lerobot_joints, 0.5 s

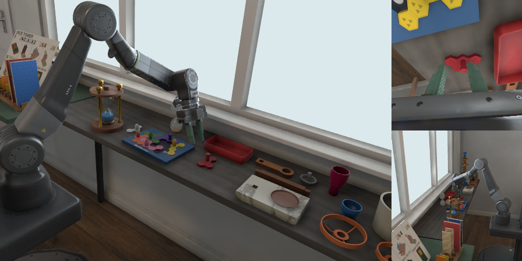R joints 17 41 78 -26 62 98, 554 -301 81, -8 -38 -92, 98 -21 0, 36. Torso joints 306. Base. Camera -320 -842 604, 77 48 -43, 57 -82 9
{"j1.pos": 16.8, "j2.pos": 41.4, "j3.pos": 77.7, "j4.pos": -26.2, "j5.pos": 61.5, "j6.pos": 98.1, "grip.pos": 33, "t1.pos": 305.6, "forward.pos": 0.0, "left.pos": 0.0, "turn_left.pos": 0.0}

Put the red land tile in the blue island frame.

{"j1.pos": 19.9, "j2.pos": 46.0, "j3.pos": 72.8, "j4.pos": -26.9, "j5.pos": 62.2, "j6.pos": 98.7, "grip.pos": 33, "t1.pos": 305.6, "forward.pos": 0.0, "left.pos": 0.0, "turn_left.pos": 0.0}
